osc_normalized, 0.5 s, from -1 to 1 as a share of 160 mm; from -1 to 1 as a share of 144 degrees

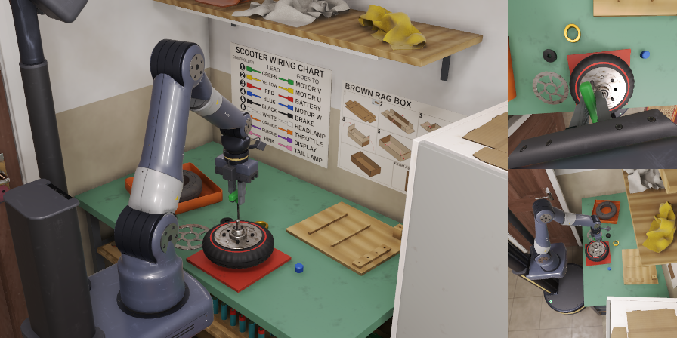R 445 131 182, 0 0 -100, 22 -98 0, 15. Base. Camera -595 -1011 1060, 62 64 -45, 72 -70 -1

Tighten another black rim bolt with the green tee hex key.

[0.009, 0.018, -0.001, 0.003, 0.001, -0.439, 1.00, 0.000, 0.000, 0.000]
